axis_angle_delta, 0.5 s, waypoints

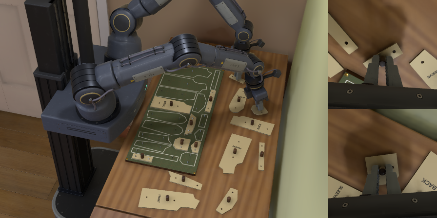R 627 124 28, 24 14 -96, 50 -87 0, 11. L 516 290 28, 0 0 -100, 50 -87 0, 11. Base. Camera 612 -1298 1294, -19 71 -68, 97 26 0

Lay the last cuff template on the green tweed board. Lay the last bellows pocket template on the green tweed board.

right position: -3.4 -5.3 4.6; rotation: -0.01 0.00 -1.00 5.4; gripper: 0.0
left position: -1.5 -4.7 4.6; rotation: -0.02 -0.01 -1.00 11.1; gripper: 0.0
base: 0.0 0.0 0.0
